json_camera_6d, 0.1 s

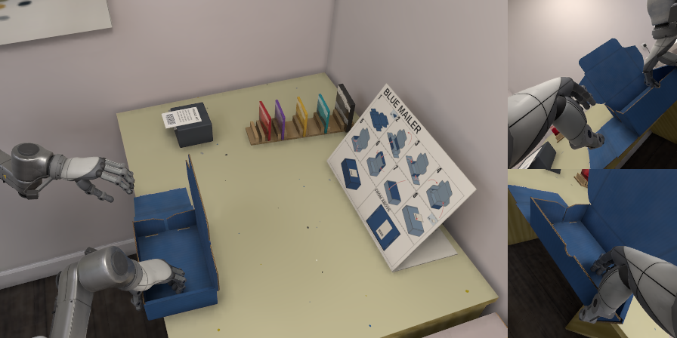R -236 298 1188, -7 74 67, 77 -39 50, 80, tips 11 3 134, 24 99 135, 6 99 134, -11 99 131. L -351 64 1286, 62 57 53, -78 41 47, 61, tips 12 -12 134, 25 -89 135, 6 -89 135, -11 -90 131. Base. Camera 1074, 1 -71 -71
{"right": {"position": [-0.236, 0.298, 1.188], "rotation": [-0.630, -0.551, 0.547, 0.773, -0.387, 0.502], "gripper": 0.080, "thumb": [0.011, 0.003, 0.134], "index": [0.024, 0.099, 0.135], "middle": [0.006, 0.099, 0.134], "ring": [-0.011, 0.099, 0.131]}, "left": {"position": [-0.351, 0.064, 1.286], "rotation": [-0.049, 0.706, -0.706, -0.780, 0.415, 0.469], "gripper": 0.061, "thumb": [0.012, -0.012, 0.134], "index": [0.025, -0.089, 0.135], "middle": [0.006, -0.089, 0.135], "ring": [-0.011, -0.090, 0.131]}, "base": [0.000, 0.000, 0.000]}

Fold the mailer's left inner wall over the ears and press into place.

{"right": {"position": [-0.243, 0.309, 1.193], "rotation": [-0.657, -0.534, 0.532, 0.749, -0.387, 0.538], "gripper": 0.079, "thumb": [0.011, 0.003, 0.134], "index": [0.025, 0.099, 0.135], "middle": [0.007, 0.099, 0.135], "ring": [-0.011, 0.099, 0.131]}, "left": {"position": [-0.372, 0.065, 1.304], "rotation": [-0.015, 0.707, -0.707, -0.781, 0.434, 0.450], "gripper": 0.061, "thumb": [0.012, -0.012, 0.134], "index": [0.025, -0.090, 0.135], "middle": [0.006, -0.090, 0.135], "ring": [-0.011, -0.091, 0.131]}, "base": [0.000, 0.000, 0.000]}
